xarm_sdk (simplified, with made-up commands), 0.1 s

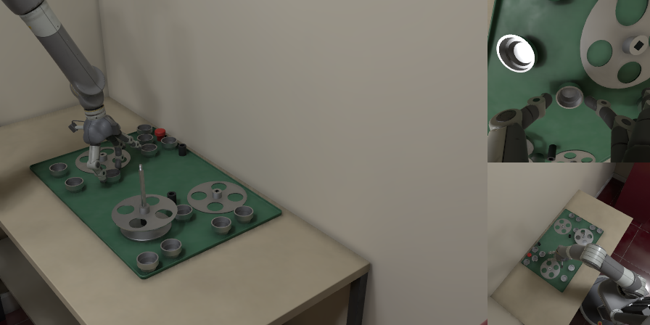R 500 284 50, 13 -5 -99, 50 86 2, 59, tips 0 -43 176, 30 125 157, 0 40 178, -30 125 157. Base. Camera 653 -1401 999, 13 86 -49, 99 -15 0
arm.set_servo_cartesian([499.6, 283.7, 50.3, 178.6, 7.9, 149.6])
arm.set_gripper_position(331)
arm.move_thumb(0.0, -42.9, 175.9)
arm.move_index(30.3, 124.6, 156.7)
arm.move_middle(0.0, 39.7, 178.0)
arm.move_ring(-30.3, 124.6, 157.0)
base.move(0.0, 0.0, 0.0)

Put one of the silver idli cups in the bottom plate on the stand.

arm.set_servo_cartesian([499.6, 284.5, 44.1, 178.5, 7.9, 149.5])
arm.set_gripper_position(282)
arm.move_thumb(0.0, -38.0, 175.9)
arm.move_index(30.3, 124.6, 156.6)
arm.move_middle(0.0, 34.8, 177.9)
arm.move_ring(-30.3, 124.9, 156.8)
